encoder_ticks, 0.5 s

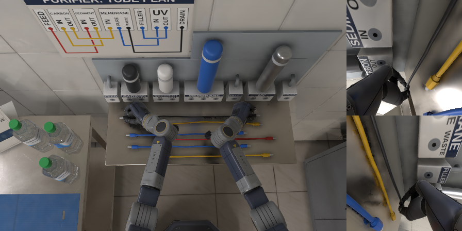R joints -9 38 -20 47 -48 -65 23, 653 -208 33, 6 -75 -66, 100 4 5, 1, tips 15 35 124, 16 59 125, 6 44 65, -9 41 58, -21 40 53. L joints -3 38 -14 47 -51 -65 23, 647 292 35, -7 75 -66, -99 -13 -5, 2, tips 15 -35 124, 16 -59 125, 7 -45 63, -10 -42 56, -22 -42 51. Torso joints 698. Base. Camera 253 106 1212, 32 0 -95, 0 -100 0
1946,2482,1821,2583,1501,1305,2313,1,15,35,124,16,59,125,6,44,65,-9,41,58,-21,40,53,2010,2483,1891,2579,1464,1308,2306,2,15,-35,124,16,-59,125,7,-45,63,-10,-42,56,-22,-42,51,698,0,0,2048

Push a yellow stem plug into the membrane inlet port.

1981,2303,1814,2869,1482,1228,2224,0,17,56,116,19,38,116,7,45,62,-10,42,57,-21,41,52,2030,2268,1881,2910,1465,1254,2191,0,17,-55,116,19,-40,117,7,-45,63,-11,-42,56,-21,-42,51,698,0,0,2048
